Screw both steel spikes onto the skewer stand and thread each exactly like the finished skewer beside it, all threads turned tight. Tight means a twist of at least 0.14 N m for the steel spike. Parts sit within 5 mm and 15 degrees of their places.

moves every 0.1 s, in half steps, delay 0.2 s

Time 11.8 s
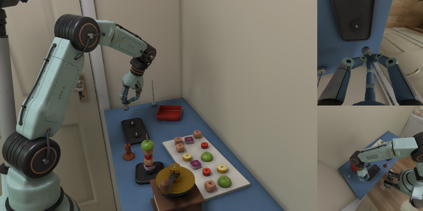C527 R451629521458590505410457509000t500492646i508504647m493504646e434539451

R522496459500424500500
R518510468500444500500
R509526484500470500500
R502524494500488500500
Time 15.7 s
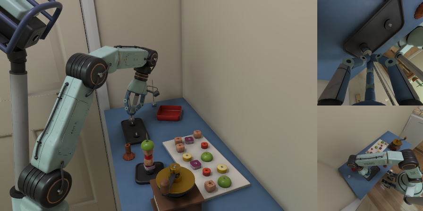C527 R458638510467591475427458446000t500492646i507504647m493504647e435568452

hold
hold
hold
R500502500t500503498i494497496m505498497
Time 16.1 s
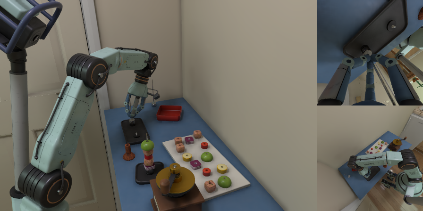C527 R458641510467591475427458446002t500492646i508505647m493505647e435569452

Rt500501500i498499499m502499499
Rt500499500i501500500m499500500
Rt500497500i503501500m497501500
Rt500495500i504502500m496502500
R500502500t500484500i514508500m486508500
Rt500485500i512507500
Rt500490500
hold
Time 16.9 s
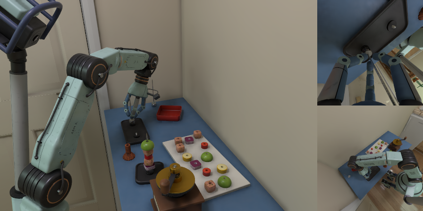C527 R458641510467591475427458446021t500481646i516509647m484509647e435569452

Rm499501500
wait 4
R500502500
hold
R500502500
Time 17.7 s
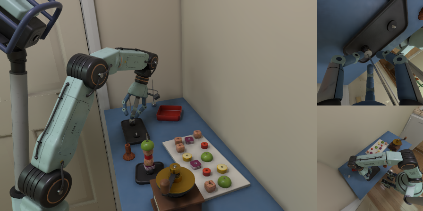C527 R458641510467591475427458446035t500475646i522513647m478513647e435569452

R500506500499500502500
R500512500498500506500
R500520500496500505500
R500524500497500503500
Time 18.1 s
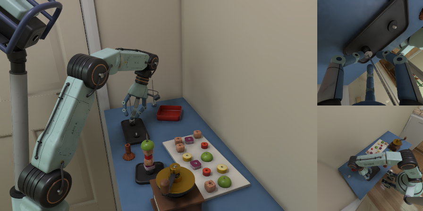C527 R458642510466590474427457446035t500475646i522513647m478513647e435569453

R500520500
R500514500499500502500t500504501i495497500m505497500
R500508500
R500504500t500505500i495497500
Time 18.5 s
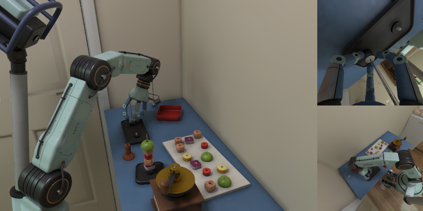C527 R458647510464589473428455447034t500475646i522513647m478513647e437571455

Rt500501500i495497500m505497500
Ri499500500m505497500
Rt500504498i496498498m503498498
Rt500508497i492495496m507496496
Rt500509496i489494494m509495494
Ri490494495m509495495
R500500500t500508497
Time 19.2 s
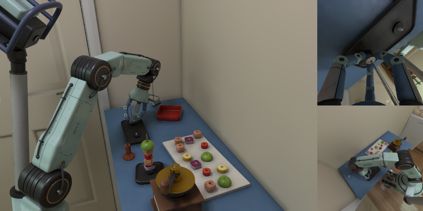C527 R458647510463589473428454447023t500480646i517510647m484509646e437571455

hold
R500500500
R500500500500506500500
R501502498500542500500
R502502494500580500500
R502502492500598500500
R500500492500602500500i489494495m509494496
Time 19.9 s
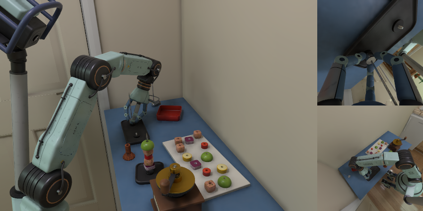C527 R458648510461589478422455457023t500480646i517509647m484510646e437570453

R498500493500602500500t500508497i487494494m510493495
R498500493500600500500t500507498i489495496m508494496
R495500495500600500500t500508497i488494494m510493495
R495500496500602500500t500507497i489495495m508494496
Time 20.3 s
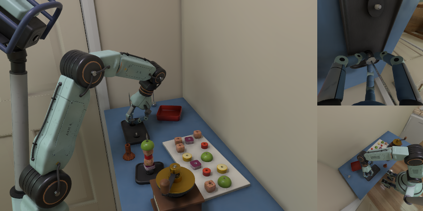C527 R458648509456589511413455522023t500481646i517509647m484510646e433562440

R495502496500602500500t500508497i488494494m510494495
R492502498500600500500t500509496i487494494m511493494
R492500500500596500500t500507498i489495496m508494496
R494502500500592500500t500508497i489495495m510494495
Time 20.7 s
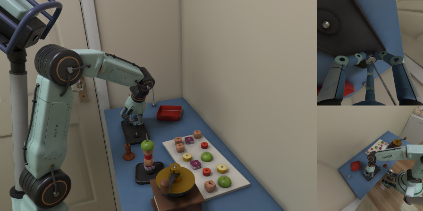C527 R458648509476589538452455576023t500481646i517509647m484510646e422554426

R494502500500580500500t500509496i488494494m511493494
R495502503500572500500t500510496i486493493m513492493
R495502503500566500500
R497502503500566500500t500509496
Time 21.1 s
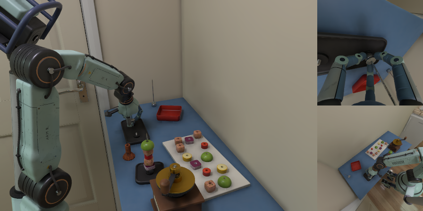C527 R457648509506589544510455589022t500481646i517510647m484510646e414551415

R497502503500566500500
R496500505500566500500
R498500506500574500500
R498502506500588500500
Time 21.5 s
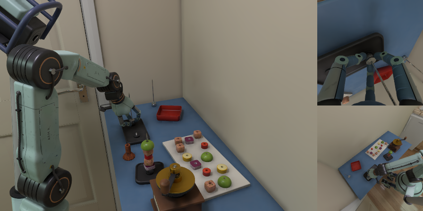C527 R457648509526589537551455574022t500481646i516510646m484510646e414551414

R498502508501596498500
R500502508501602498500
R502502509502602499500
R502502509501602498500
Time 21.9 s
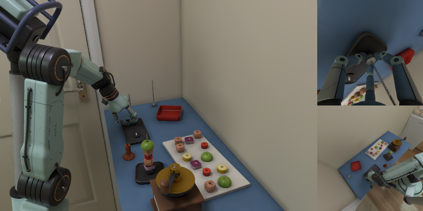C527 R456648509542589515584455531022t500481646i516510646m484510646e418553423

R502502507500604500500
R504502507500604500500
R505502505500602500500
R505502504500602500500
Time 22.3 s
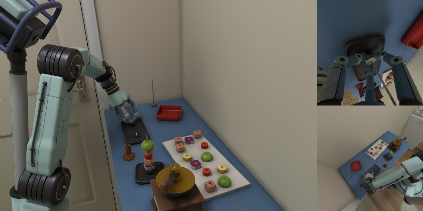C527 R457648510541589482582455464022t500481646i516510646m483509646e420559442

R505502504498602499500
R508502502498602499500
R506502502500584500500
R502500501500544500500
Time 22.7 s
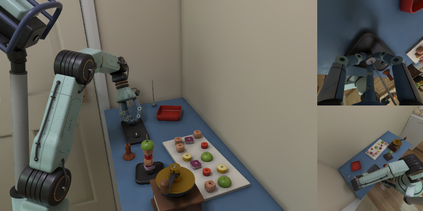C527 R457648510518589458534454418022t500481646i517509646m484510646e426567456

hold
R500500500499502502500t500507498i487495494m512494494
Rt500506498i488496495m510494495
R500502500500500500500t500505498i489496495m510495495
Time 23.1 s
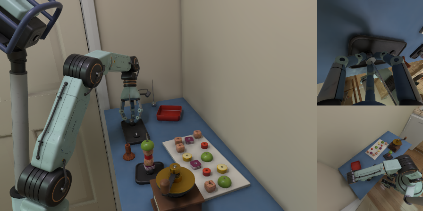C527 R457648510501589454501454411022t500481646i517509647m484510646e429571459

hold
Rt500506498i488495495m511494495
Rt500503499i493497497m506496497
Rt500501500i499500500m501500500
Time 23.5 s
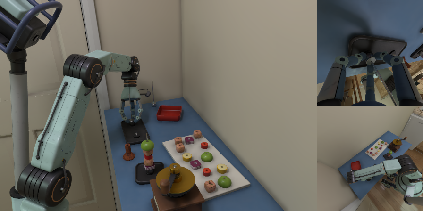C527 R457648510501589454501454411024t500481646i517510647m483511647e430571459

R500500500t500498500i502501500m498501500
Rt500496500i503502500m497502500
Rt500495500i503502500m496502500
hold
Ri502501500
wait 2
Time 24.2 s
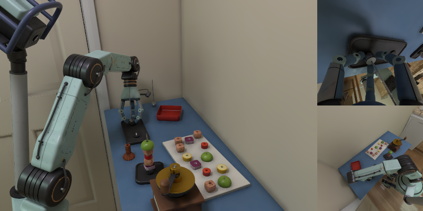C527 R457648510501589454501454411033t500476646i521513647m479513647e430571459

hold
R498500499500480500500
R494498498500436500500
R492498498500404500500
R493498496500392500500
R495500495500390500500
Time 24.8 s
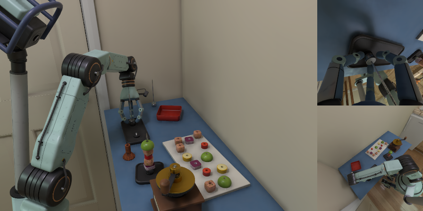C527 R457648510510589455520454413034t500476646i522513647m479513647e427569458

R496500493500390500500
R496498493500392500500
R498498493499390502500
R500498492499392502500
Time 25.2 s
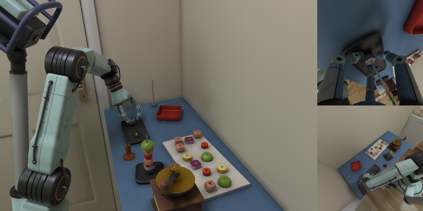C527 R457648510540589477577454455034t500475646i522513647m479513647e421560445

R502500492499392502500
R502500494500398500500
R504498495502408501500
R504500495499416502500
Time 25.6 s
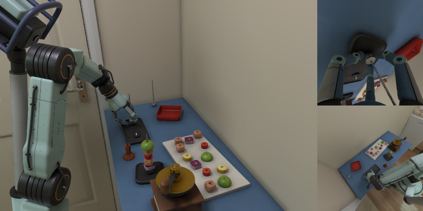C527 R457648509543589512585455527034t500475646i522513647m479513647e418553425

R503500497499424502500
R504500499500430500500
R504498499500434500500
R504500499500434500500
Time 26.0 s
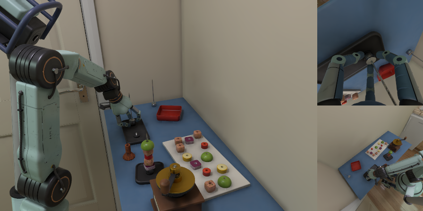C527 R457648509527589536554455572034t500475646i522513647m479513647e414551414

R504500501500430500500
R504500501500426500500
R504498501500420500500
R505500504500406500500
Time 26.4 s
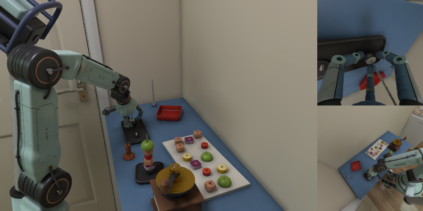C527 R457648509507589544513455589034t500475646i522513647m479513647e414551415

R507500504500396500500
R507500506502390501500
R505500505502390501500
R503502505500390500500
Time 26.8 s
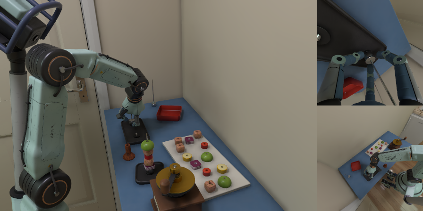C527 R458647509477590538455455577034t500475646i522513647m479513647e421554425

R502502507498388499500
R500502508500390500500m499500500
R498502506499390502500
R496500505499392502500
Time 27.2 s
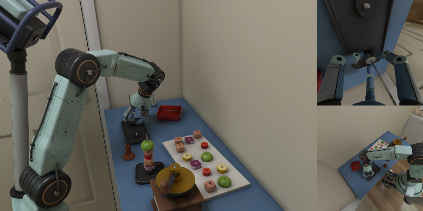C527 R458647509456589509413455519034t500475646i522513647m479513647e434562440

R496500507500406500500t500504501i495497500m505497500
R497502503500446500500
Rt500505500i495497500m505497500
Rt500501499i495497499m505497499
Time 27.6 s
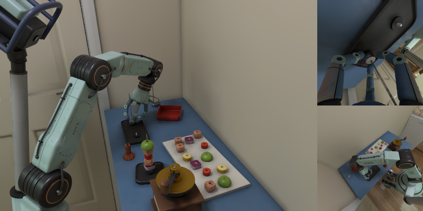C527 R458647510462589475425454452033t500476647i521512647m479513647e437571454

Ri499499499m505497499
Rt500505498i496497498m504497498
Rt500510497i491494496m508495496
Rt500511496i489493494m510494494
Rt500509497i490494495m509495495
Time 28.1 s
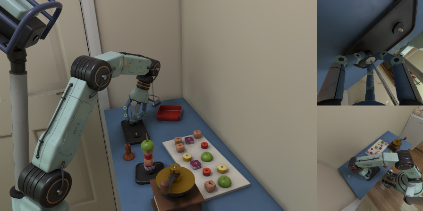C527 R458648510464589472429454446024t500479647i517510647m484510647e437571455

R500500500m509494495
hold
R500500500500512500500i490493495m510494495
R503500497500550500500i489493495
R504500495500584500500t500509496i488492494m511493494
R502500492500598500500t500510496i487492493m511492494
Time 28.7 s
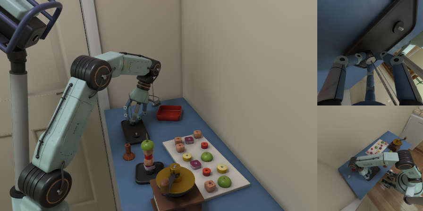C527 R458648510462589476425455453023t500480647i517510647m484510646e437571454

R500500492500602500500i486492492m512491493
R500500494500602500500
R498500493500604500500i486492493
R496500493500602500500
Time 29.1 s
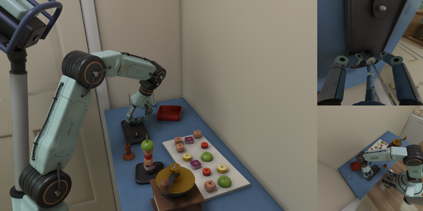C527 R458648509456589507412455515022t500481646i516510647m484510646e435564443

R495500495499602502500
R495500496499602502500
R494500498500598500500
R492500498500594500500
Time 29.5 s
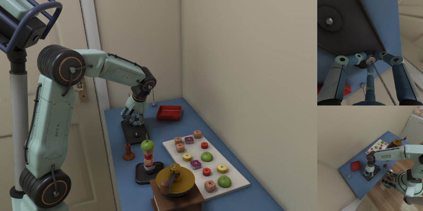C527 R458648509473589536447455572022t500481646i517510647m484510646e425556428

R494500498500590500500
R494500500500582500500
R496500501500572500500
R496502501502568501500
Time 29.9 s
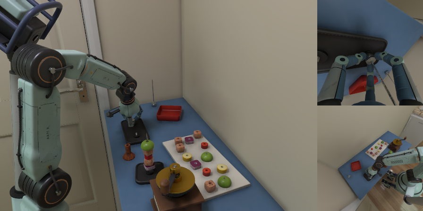C527 R457648509503590544505456589022t500481646i516510647m484510646e415552417

R495502503502568501500
R497500503500566500500
R497500503500566500500
R497500503500576500500
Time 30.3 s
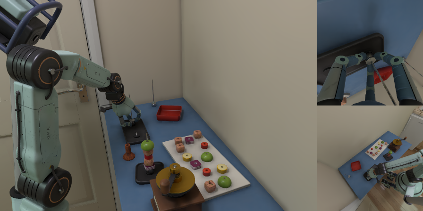C527 R457648509524589538547455576022t500481646i516510647m484510646e414551413

R498500506502588499500
R498500508501598498500
R500500508501602498500
R500502508501602498500
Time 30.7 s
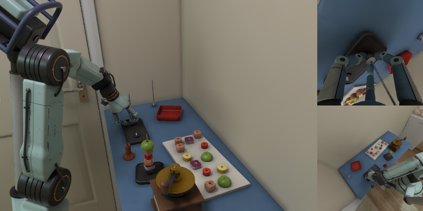C527 R457648509541589518582455537022t500481646i516510647m484510646e417552420

R502502507502604499500
R502502507501604498500
R505502505500602500500
R505502505500604500500
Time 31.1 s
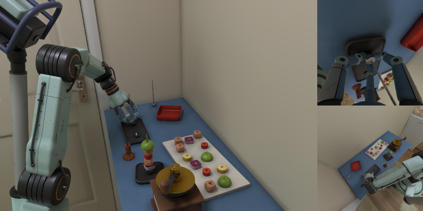C527 R457648510543589485584455470022t500481646i516510647m484510646e420557438

R505502504500604500500
R507502504498602499500
R508502502498600499500
R506500500498576499500
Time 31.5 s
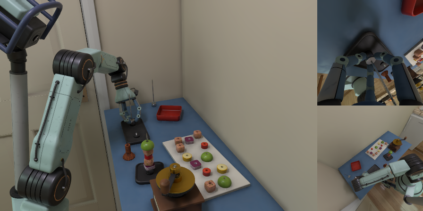C527 R457648510520589460540455420022t500481646i516510647m484510646e424565453

R502500499498534499500
hold
hold
R500502500500500500500t500506498i490495495m510494495
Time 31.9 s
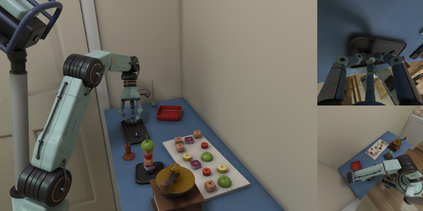C527 R457648510501589454502454411022t500481646i516510647m484510646e429571459

Rt500502500i497498499m503498499
R501500498t500498500i501500500m499500500
Rt500496500i503501500m497501500
Rt500495500i505503500m495502500
Rt500495500m495502500
Rt500495500m497502500
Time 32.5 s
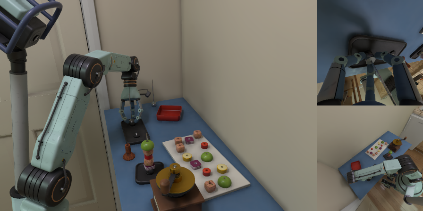C527 R457648510501589454502454411027t500478646i519511647m482511647e430570459

Rt500497500i501500499
hold
Rt500498501
R499500502500490500500
R496500501500450500500
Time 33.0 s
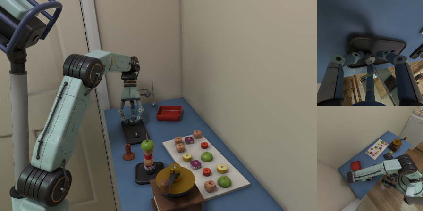C527 R457648510501589454502454411035t500475646i522513646m478513647e430570459

R492500498500410500500
R491500495500394500500t500497501
R493500496500390500500
R495500495500390500500
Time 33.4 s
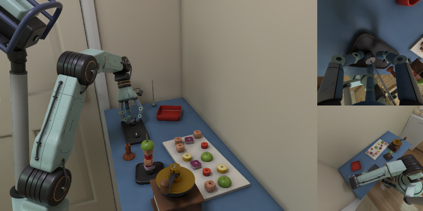C527 R457648510521589459541454421035t500475646i522513646m478513647e426567456

R496500493500390500500
R498500491500392500500
R500500492500390500500
R502500492499390502500
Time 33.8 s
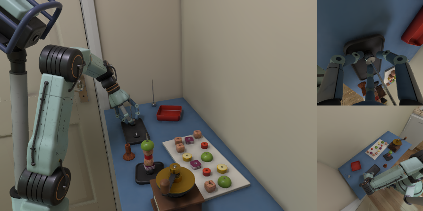C527 R457648510544589487586454476035t500474646i522513646m478513647e420558441

R502500492499394502500
R504500493500404500500
R504500493499418502500t500498501
R505500495499422502500
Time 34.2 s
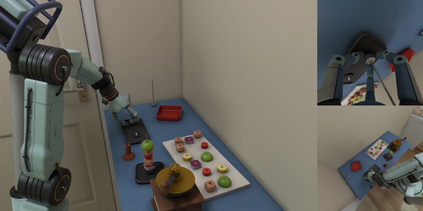C527 R457648509539589522577455545036t500474646i522513646m478513647e417553421

R505500497500428500500
R505502497500432500500
R506502500500432500500
R506500500500430500500
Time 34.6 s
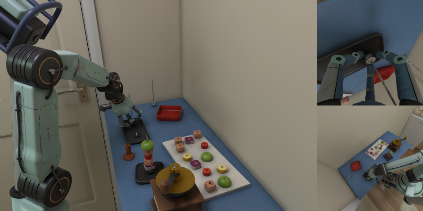C527 R457648509521589540542455579036t500474647i522513646m478513647e414551413

R506500502500426500500
R505500504500422500500
R505500504500410500500
R505500504500396500500
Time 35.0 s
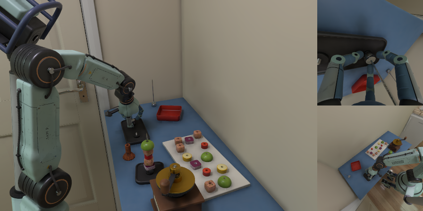C527 R457648509498589545497455589036t500473647i522513646m478513647e414552416

R507502504502390501500
R507502506502390501500t500502500
R505502505500388500500
R502502507500388500500
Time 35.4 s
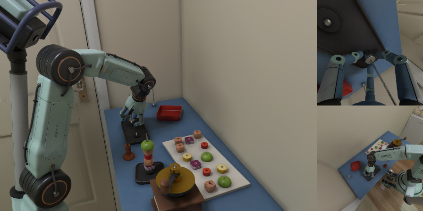C527 R458647509467589531436455562036t500473647i522513646m478513647e424555428

R500502508500392500500
R500502506500392500500
R498500506500392500500
R496500507500400500500t500506500i496498501m505497500
